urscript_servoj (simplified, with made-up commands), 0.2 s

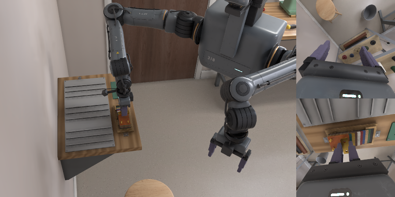R joints 93 71 -115 119 -69 -9 -2, 366 -365 76, 0 1 -100, -67 -74 -1, 21. L joints 135 14 -137 70 -77 51 132, 584 219 413, 0 0 -100, 0 100 0, 94. Torso joints 589. Base. Camera 1282 328 1331, -60 -37 -71, -56 83 5
right: servoj([1.6215, 1.2423, -2.0002, 2.0731, -1.2119, -0.1585, -0.0361])
right: rq_move(197)
left: servoj([2.3516, 0.2489, -2.3985, 1.2133, -1.3449, 0.8963, 2.3116])
left: rq_move(0)
set_torso([0.589])
set_base([0.000, 0.000, 0.0000])

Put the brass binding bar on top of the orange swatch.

right: servoj([1.6066, 1.1248, -1.9713, 2.0092, -1.2232, -0.1303, 0.0679])
right: rq_move(208)
left: servoj([2.3514, 0.2509, -2.3963, 1.2158, -1.3441, 0.8953, 2.3138])
set_base([0.000, 0.000, -0.0001])
